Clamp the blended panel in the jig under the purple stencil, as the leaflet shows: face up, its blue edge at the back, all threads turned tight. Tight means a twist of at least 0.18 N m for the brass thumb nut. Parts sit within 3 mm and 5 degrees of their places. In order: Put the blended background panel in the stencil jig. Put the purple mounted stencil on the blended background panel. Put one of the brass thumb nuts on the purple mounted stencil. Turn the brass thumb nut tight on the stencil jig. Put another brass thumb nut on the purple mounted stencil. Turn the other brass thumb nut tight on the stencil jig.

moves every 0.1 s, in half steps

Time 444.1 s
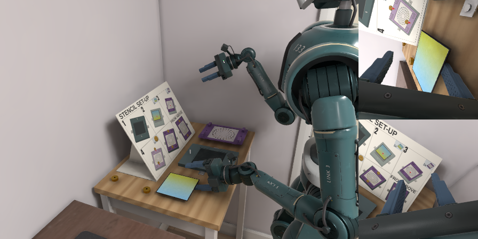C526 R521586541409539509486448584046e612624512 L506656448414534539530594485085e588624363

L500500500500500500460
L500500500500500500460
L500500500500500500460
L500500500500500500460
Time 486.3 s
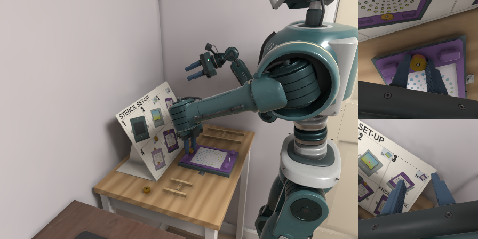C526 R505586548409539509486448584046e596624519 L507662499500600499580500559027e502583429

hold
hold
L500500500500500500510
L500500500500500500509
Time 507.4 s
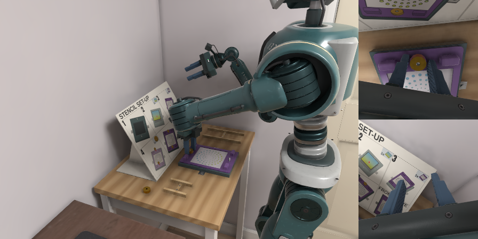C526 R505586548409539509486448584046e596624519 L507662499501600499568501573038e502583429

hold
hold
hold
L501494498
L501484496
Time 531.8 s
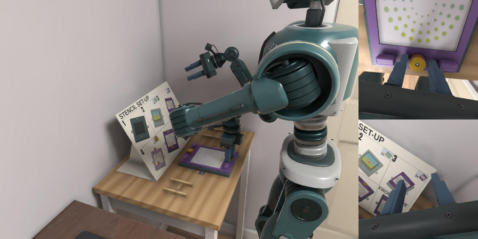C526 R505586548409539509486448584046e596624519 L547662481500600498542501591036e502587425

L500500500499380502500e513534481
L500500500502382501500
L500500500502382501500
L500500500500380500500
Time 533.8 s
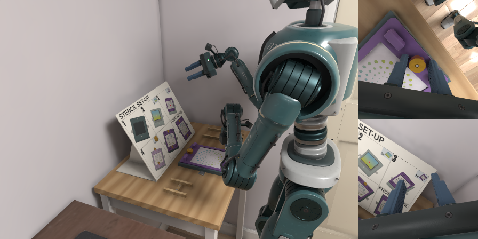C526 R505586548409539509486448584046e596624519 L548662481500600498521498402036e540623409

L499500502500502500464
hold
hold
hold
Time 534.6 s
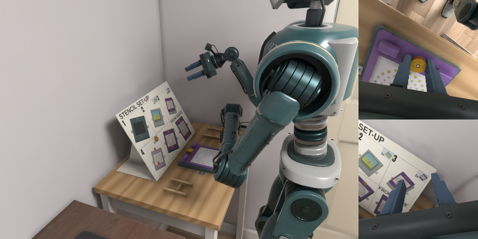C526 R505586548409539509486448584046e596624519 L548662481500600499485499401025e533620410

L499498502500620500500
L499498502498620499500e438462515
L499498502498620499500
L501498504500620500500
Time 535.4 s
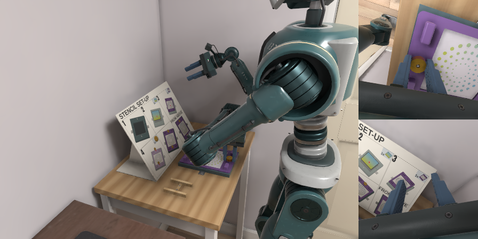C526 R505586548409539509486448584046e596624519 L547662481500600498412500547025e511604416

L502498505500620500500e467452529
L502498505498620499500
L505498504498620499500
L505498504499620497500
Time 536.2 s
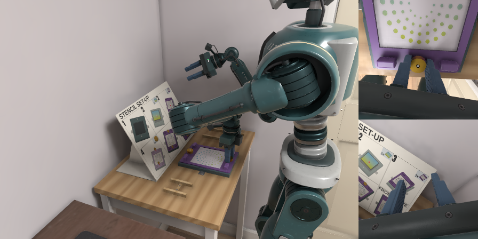C526 R505586548409539509486448584046e596624519 L546662481499600499565501576025e502585426

L504498499498620499500
L504498499498622499500
L503498499498620499500
L503500497498620499500
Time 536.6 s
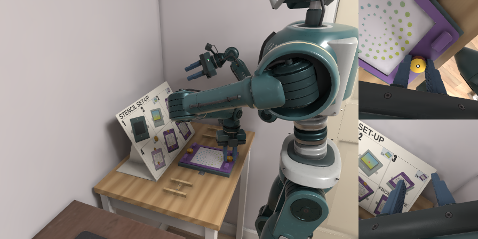C526 R505586548409539509486448584046e596624519 L547662482500600500600500496025e500577431

L503500497498612499500
L501500496497570501500
L501500498497524501500
hold
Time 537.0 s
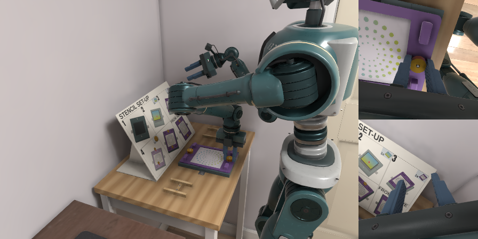C526 R505586548409539509486448584046e596624519 L547662482500600499589500455025e500573434

L501498498498500499500
hold
hold
L501500498498498499511
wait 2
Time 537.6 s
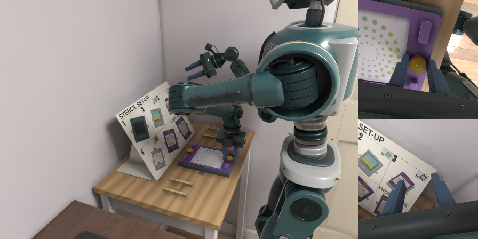C526 R505586548409539509486448584046e596624519 L547662481500600499589500455036e500573434

hold
L500500500500492500500
L500500500500450500500
L500500500500406500500
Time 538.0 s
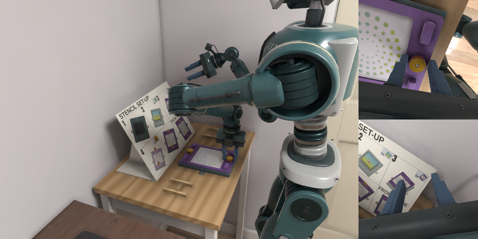C526 R505586548409539509486448584046e596624519 L547662481500600499595500469036e500574433

L499500502499384502500
L499500502499380502500e504530482
L500500500501380503500
L500500500502380501500
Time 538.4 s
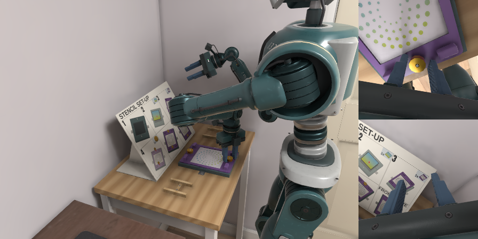C526 R505586548408539509486448584046e596624519 L547662481499600498584501554036e501581429

L500500500502380501500
L498500499500380500500
L500500500500382500500
L500500500499382502500
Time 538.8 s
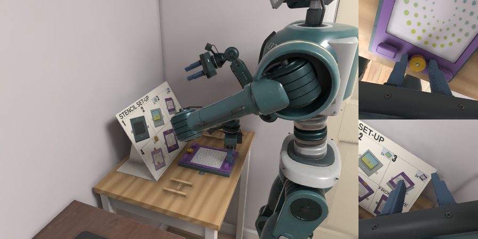C526 R505586548409539509486448584046e596624519 L547662481500600498521501598036e503590423

L502500501501380503500
L500500500502380501500
L500500500502380501500e522538480
L500500500500380500500
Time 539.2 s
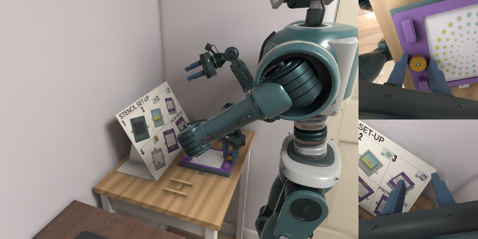C526 R505586548409539509486448584046e596624519 L547662481500600499428501570036e508599418

L500500500500382500500
L500500500500382500500
L500500500501380503500
L501502498501380503500
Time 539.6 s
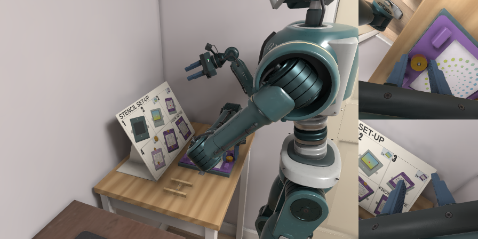C526 R505586548409539509486448584046e596624519 L547662481500600498401499488036e516609414

L501500498502380501500e544538483
L500500500500380500500
L500500500500382500500
L500502500502382501500
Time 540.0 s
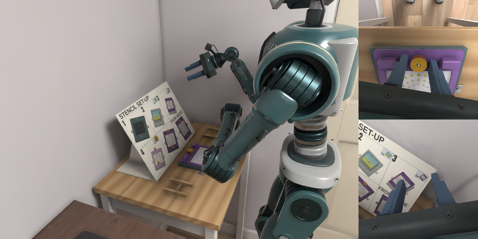C526 R505586548409539509486448584046e596624519 L547662481500600498439498421036e527617411

L500500500502380501500e558530490
L501500498502388501500
L501500498499432502500
L502500501499476502500
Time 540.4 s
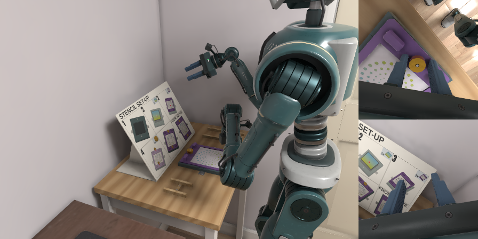C526 R505586548409539509486448584046e596624519 L548662481500600498520498402036e538622409

hold
hold
L500500500500502500464
hold
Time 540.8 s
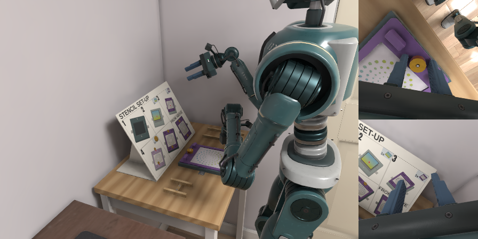C526 R505586548409539509486448584046e596624519 L548662481499600498521499402034e538622409

hold
hold
L500500500500508500500
L500500500500550500500
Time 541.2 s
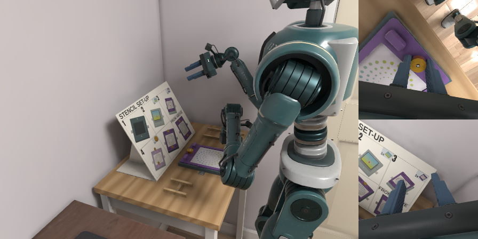C526 R505586548409539509486448584046e596624519 L548662481499600498519499402026e538622409

L500500500498594499500
L499500502498616499500e434468509
L499500502498620499500
L499500502498620499500
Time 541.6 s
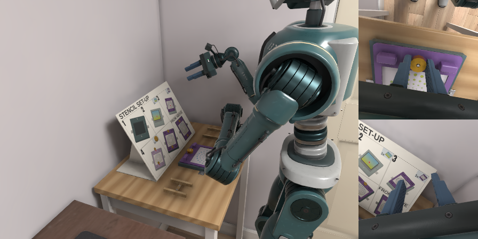C526 R505586548409539509486448584046e596624519 L547662481499600498443498418025e526616411

L501500503498620499500
L501500504500620500500
L501500504500618500500e452456522
L501500504500618500500
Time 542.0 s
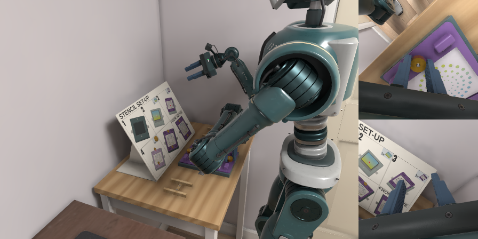C526 R505586548409539509486448584046e596624519 L547662481499600498400499493025e515608414

L502500505498620499500
L502502505498620499500
L502502505499620497500
L502502505499620497500
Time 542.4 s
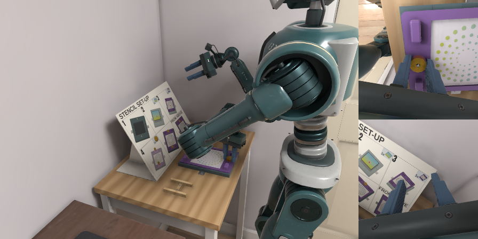C526 R505586548409539509486448584046e596624519 L547662481499600498432501573025e508599419

L503502503501620498500
L503502503501620498500
L503502503498620499500
L503502503498620499500
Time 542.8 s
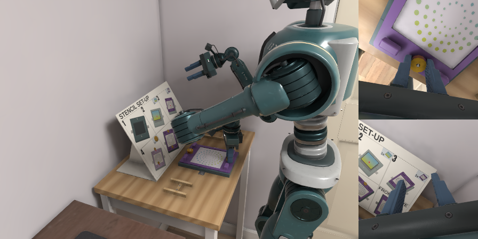C526 R505586548409539509486448584046e596624519 L547662481499600499515501599025e503590424

L503502503498620499500
L504502501498620499500
L504502501498620499500
L504502501498620499500
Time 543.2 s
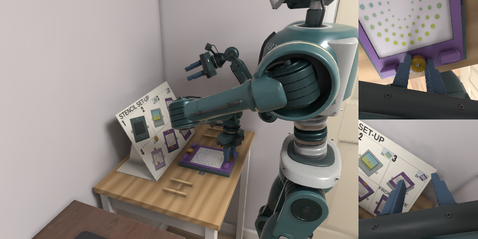C526 R505586548409539509486448584046e596624519 L546662481499600499587501550025e501581429

L504502501498620499500
L504502501498622499500e500458530
L502502501498612499500
L502502501498570499500
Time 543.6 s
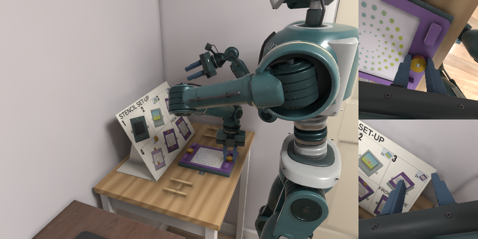C526 R505586548409539509486448584046e596624519 L547662481499600499594500465025e500573434

hold
hold
hold
L502502501498500499511
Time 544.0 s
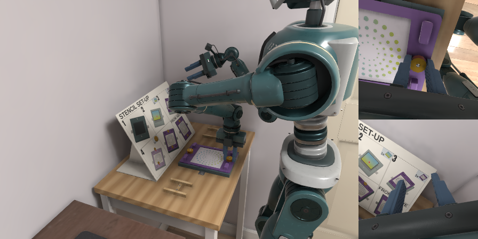C526 R505586548409539509486448584046e596624519 L547662481499600499589500455025e501572435

L500500500500492500500
L500500500500450500500
L500500500500404500500
L500500500500384500500
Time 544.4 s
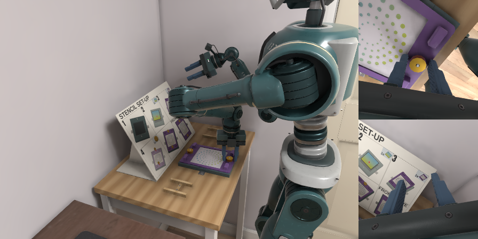C526 R505586548409539509486448584046e596624519 L547662481499600498599500490036e500575433

L500500500502382501500
L499500502502380501500
L500500500500380500500
L500500500500380500500
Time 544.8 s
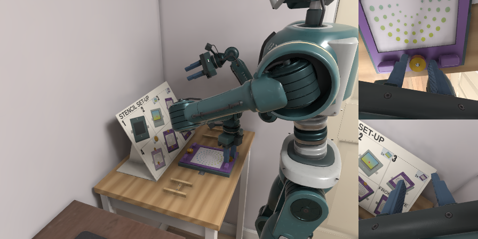C526 R505586548409539509486448584046e596624519 L547662481500600498562501579036e501583427

L500500500501380503500
L500500500501382503500
L500500500500382500500e515536480
L500502500500380500500
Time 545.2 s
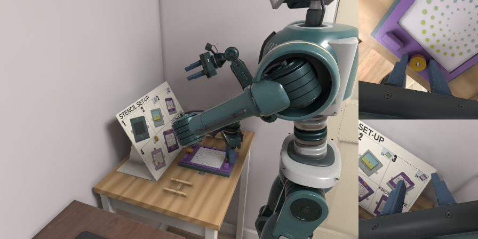C526 R505586548408539509486448584046e596624519 L547662481500600498477502597036e504592422

L500502500502380501500
L500500500502380501500
L502500501500380500500
L502500501500380500500
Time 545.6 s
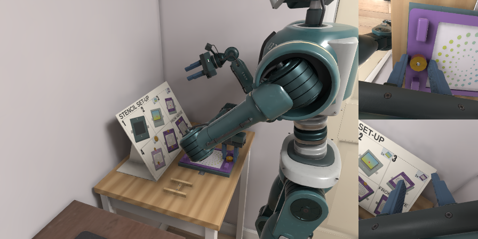C526 R505586548409539509486448584046e596624519 L547662481500600498409501542036e510601417

L500500500501382503500e531538483
L500500500501382503500
L500502500502380501500
L500502500500380500500
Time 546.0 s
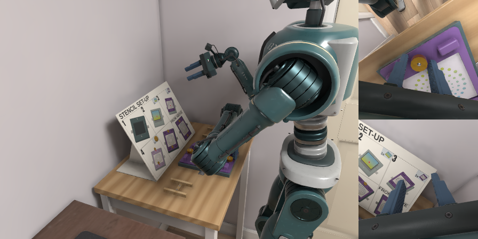C526 R505586548409539509486448584046e596624519 L547663481500600499411499455036e518610413

L501500498500380500500e548536485
L502500501502380501500
L502500501502382501500
L500500500502382501500
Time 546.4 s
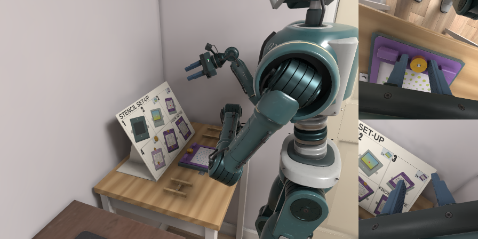C526 R505586548408539509486448584046e596624519 L548663481500600498479499402036e530618410

L500500500501388503500e555526494
L501502498499430502500
L500500500500476500500
hold
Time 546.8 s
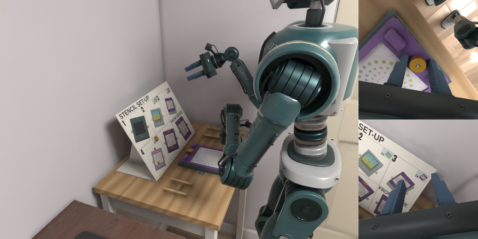C526 R505586548409539509486448584046e596624519 L548663481500600498522498402036e537622409

L500500500
L500500500500502500464
hold
hold
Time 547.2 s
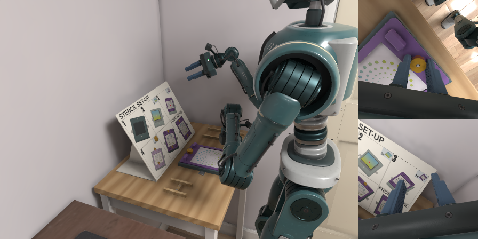C526 R505586548409539509486448584046e596624519 L548663481500600498521499402027e537622409

hold
L500500500500508500500
L500500500500550500500
L500500500500594500500
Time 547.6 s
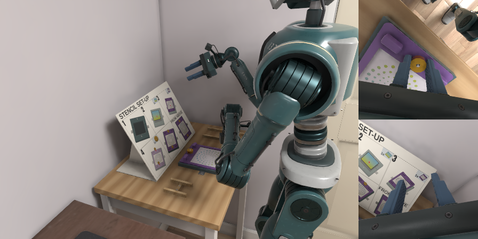C526 R505586548409539509486448584046e596624519 L548663481500600499496499400026e535621409

L499500502500616500500
L499500502498620499500e436464514
L499500502498620499500
L499500502500618500500
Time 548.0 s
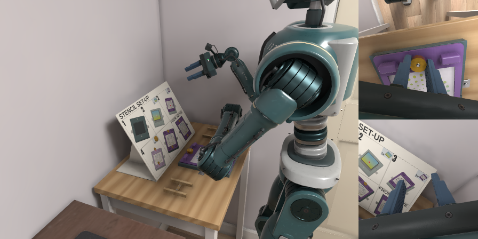C526 R505586548409539509486448584046e596624519 L547663481500600498419499441025e522614412

L501500503500618500500
L501498503500620500500
L501498503500620500500e456454523
L501498503500620500500
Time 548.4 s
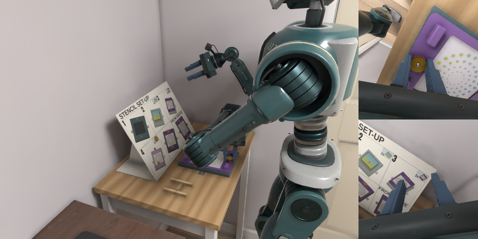C526 R505586548409539509486448584046e596624519 L547663481500600499403500526025e512605415

L501498503498620499500
L501498503498620499500
L501500503498620499500
L501500503498620499500
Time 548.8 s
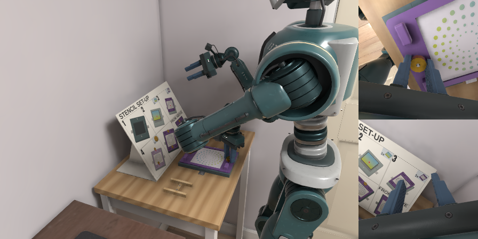C526 R505586548409539509486448584046e596624519 L547663481499600499460501592025e506596420

L501500503498620499500
L501500503498620499500
L501500503498620499500
L501500503498620499500
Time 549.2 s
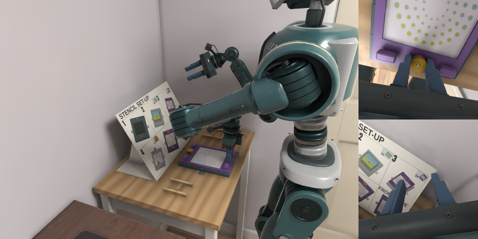C526 R505586548409539509486448584046e596624519 L547663481500600499547501588025e502587425

L502500501498620499500
L502500501498622499500
L502500501498624499500e496454530
L502500501500616500500
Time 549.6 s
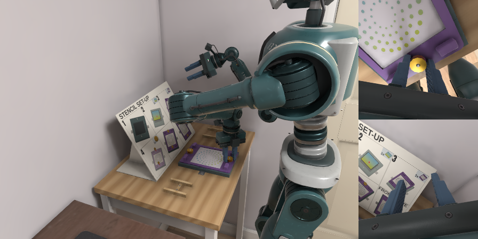C526 R505586548409539509486448584046e596624519 L547663481500600498598501520027e501578431

L502498501500574500500
L500498500
hold
hold
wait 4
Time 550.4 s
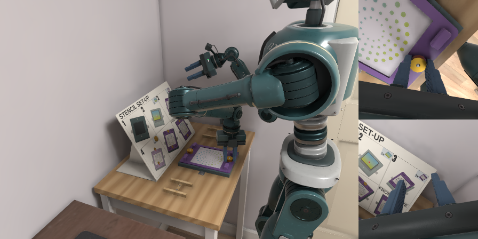C526 R505586548409539509486448584046e596624519 L547663481500600498600500499025e500575433

L501496503500530500500
L502496501500554500500
L500498500500544500500
L500498500
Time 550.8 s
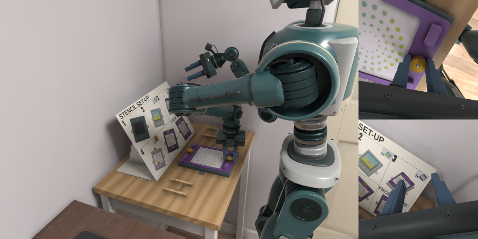C526 R505586548409539509486448584046e596624519 L547663482499600499597500474027e501573434

L501498498500506500500
hold
L500498500500502500529
hold
hold
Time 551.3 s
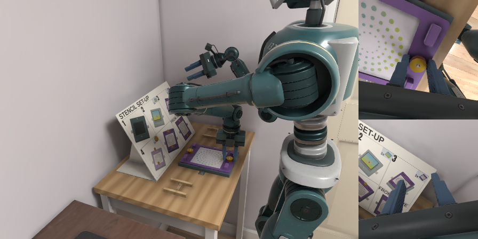C526 R505586548409539509486448584046e596624519 L547662482500600499596500474032e500573434

hold
hold
hold
L501498498
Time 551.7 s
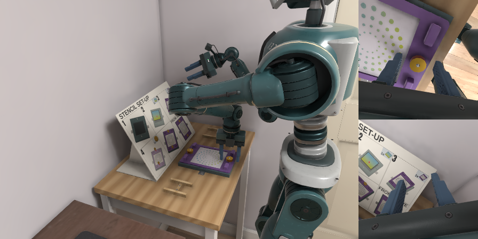C526 R505586548409539509486448584046e596624519 L547662482500600499596500473056e500573434

L499488497
L495474496502500501500
L482456485508500501500
L465442471516500503500
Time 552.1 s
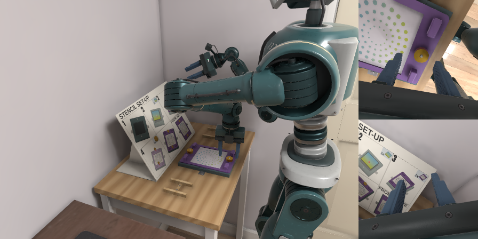C526 R505586548408539509486448584046e596624519 L545657480499600501596501473056e497569431

L443434455526500505500
L429434442534500505500
L425438436538500507500
L431448442538500507500
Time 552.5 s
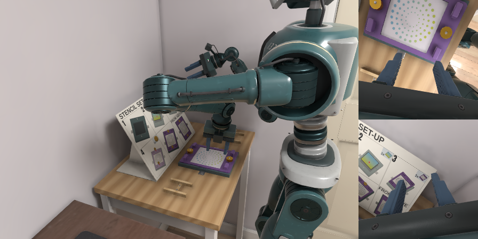C526 R505586548408539509486448584046e596624519 L529641467494596528596513475056e487558405

L447464457530500506500
L465478471520500505500
L484490486
L495498496
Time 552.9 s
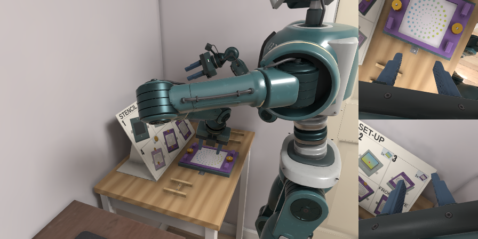C526 R505586548408539509486448584046e596624519 L523637461492591540595519477056e486555385

L500502500500500500500
hold
hold
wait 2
L498502499
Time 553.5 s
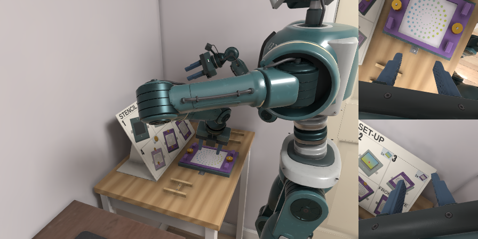C526 R505586548409539509486448584046e596624519 L523637462492591540595519477056e486555385

hold
hold
hold
hold
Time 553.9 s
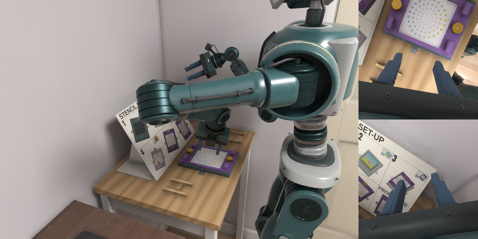C526 R505586548409539509486448584046e596624519 L523637461492591540595519477056e486555385

hold
hold
hold
hold
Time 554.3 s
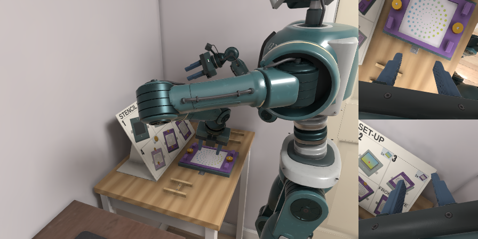C526 R505586548409539509486448584046e596624519 L523637461492591540596519477056e486555385

done
